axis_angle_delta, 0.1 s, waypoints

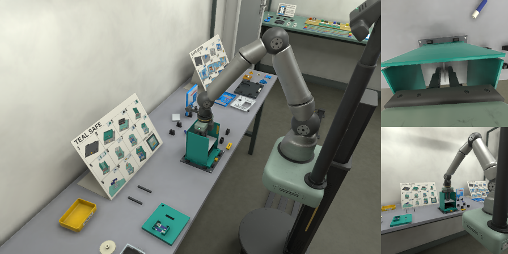R 452 132 110, 0 0 -100, 0 -100 0, 18. Camera 50 1105 989, 35 -71 -61, -89 -46 3

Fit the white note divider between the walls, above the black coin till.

position: 0.0 0.0 0.0; rotation: 0.62 0.20 0.76 0.5; gripper: 1.9
